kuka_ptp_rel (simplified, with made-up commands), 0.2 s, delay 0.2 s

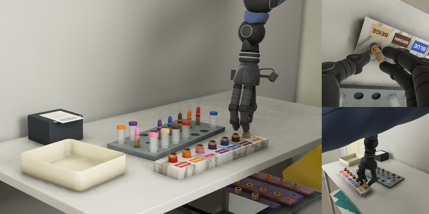R joints 116 43 -121 130 -59 9 83, 579 -153 66, -3 17 -99, -2 99 17, 19, tips 0 -21 176, 15 22 178, -15 19 177. Torso joints 571. Camera 67 1276 472, 47 -85 -24, -87 -49 2

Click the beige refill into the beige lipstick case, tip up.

PTP_REL {A1 0.29, A2 0.15, A3 0.17, A4 0.58, A5 -0.10, A6 -0.47, A7 0.25}
GRIP(19.6)
SET_middle({middle_x 0.0, middle_y 1.0, middle_z 0.5})
